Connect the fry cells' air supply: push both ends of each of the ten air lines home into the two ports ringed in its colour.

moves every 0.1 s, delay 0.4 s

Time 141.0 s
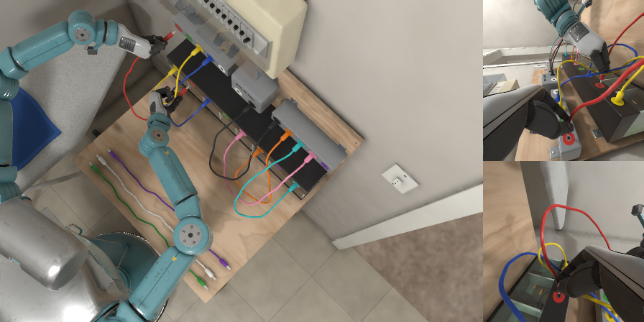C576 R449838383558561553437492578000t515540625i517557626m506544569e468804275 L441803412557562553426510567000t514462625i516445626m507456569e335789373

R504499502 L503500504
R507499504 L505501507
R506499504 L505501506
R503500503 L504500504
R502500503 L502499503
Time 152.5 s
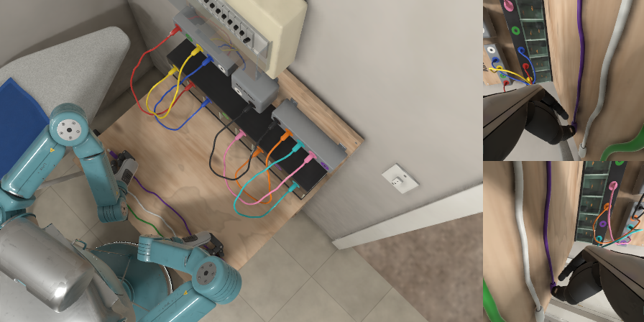C576 R480865265559562448568496573004t515532624i516560626m507543574e484787248 L399865341444561556432504427006t515468624i516438625m507456574e388786344

Rt501505498i501493498 Lt501496500i500505500
Rt502509497i502489497m500500498 Lt501495500i501506500
Li501507499
Rm500500497 Lt501500500
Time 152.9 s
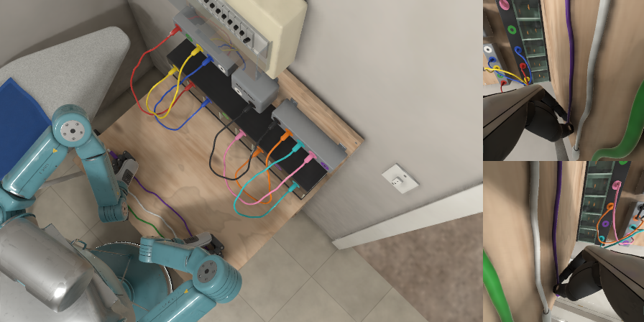C576 R480867264560561448568496573000t514537625i516555626m507543574e484790249 L399868341444561556432505427000t514463624i516442626m507456574e389789344

Lt502491497i502511496m500500499
Rm500500498 Lm500500497
hold
R499498500 L500498500m500500497
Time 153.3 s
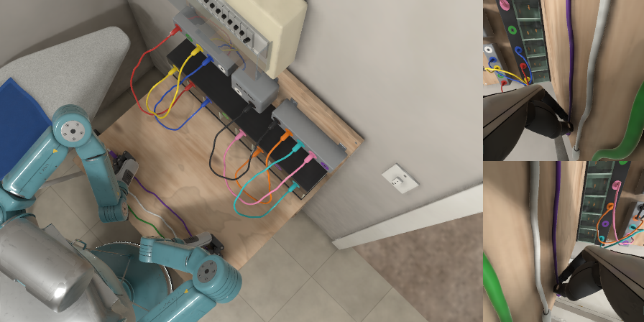C576 R481868264560561448568496573000t514537625i516553626m507543573e484790249 L399868341444561556432505427000t514462625i516445627m507456574e389789344

R499492501 L500492499499501500500
R498482501500497500500 L501482498499503500500
R497475501500494500500e498477491 L502475497500505500500m500500499
R497475502500494500500m500501499e496476492 L502475497500506501500m500500498
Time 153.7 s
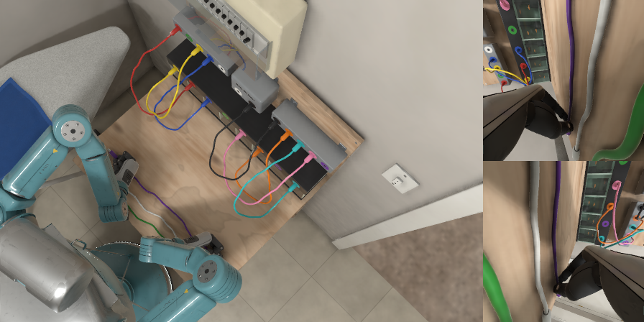C576 R481868264560561448568496573000t514537625i516553626m507543570e484790249 L399868341444561556432505427000t514461625i516444626m507456572e389789344

R497480502500495500500m500501498e493475494 L501480497500506501500
R498489501499497500500 L501489498m500500498
Rm500500498 L500496500500501500500
hold
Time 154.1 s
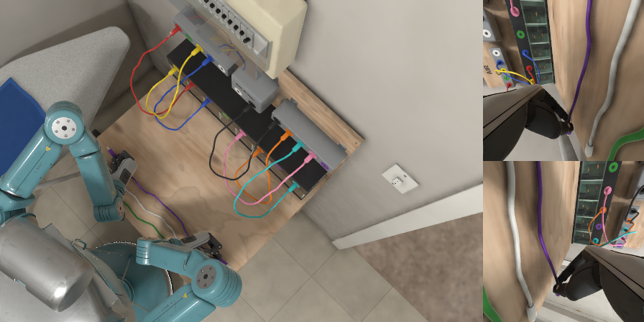C576 R480858265563562452563496577000t515537625i517553626m507543570e484782246 L400858340448561559427504432000t514461625i516445626m507456570e385781344

hold
hold
hold
R504495503500497500500 L506495501500503500500
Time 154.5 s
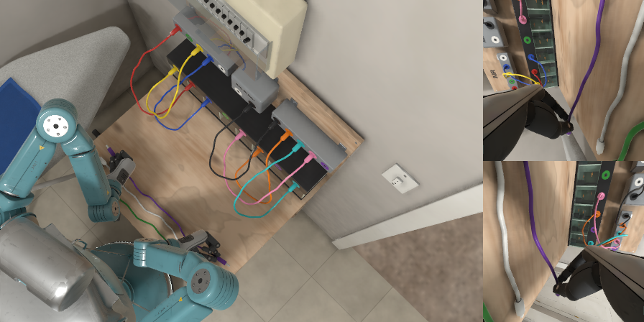C576 R479856265564561453561497579000t515537625i517553626m507544567e482778245 L400856340450561561425504434000t514461625i516445626m507456568e384778344

R508488506500494500500 L513489503500506500500e495487496
R514479510500491500500 L523481506500510499500
R518472515500487500500 L531474507500514499500
R521468517500484500500 L536471506500517499500
R522466516500483500500e510484449 L539472503500518499500
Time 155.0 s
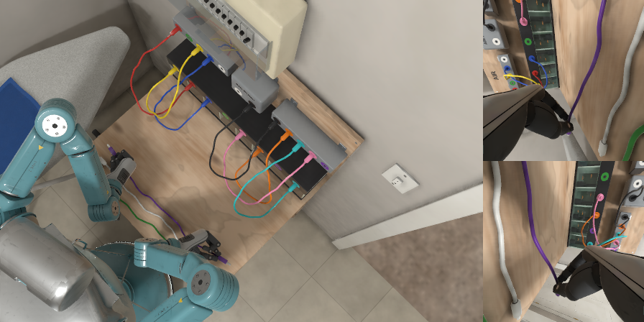C576 R480854267565561455559497581000t515537625i517553626m507544567e482777244 L402854340451561562423504436000t514461625i516445626m507456568e383778344

R521467514500484500500e516496445 L541476495500517499500
R521469512500484500500m500500501e518510446 L542481486500517500500
R520470510499484500500e517517448 L543485479500517500500
R520470508499484500500e511515451 L543487476499517499500e510505496
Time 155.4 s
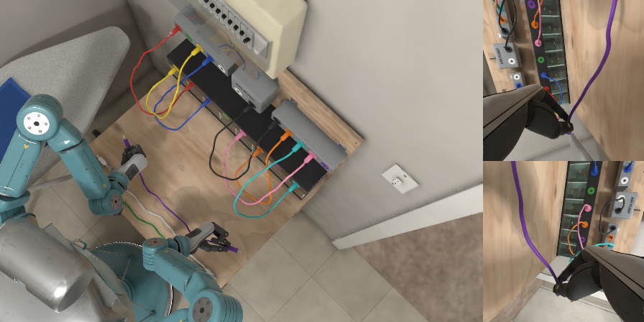C576 R489840274573561471539497592000t515537625i517553626m507544567e486766225 L418842343468562572410505457000t514461625i516445626m507456568e376767343

R519470508500484500500m500500501e506513455 L542488475499517499500e511508498
R519470509500484500500e504516462 L542488476500517499500
R519471508500484500500m500500501 L543488475500517499500
R518473506499484500500 L542491474499517499500
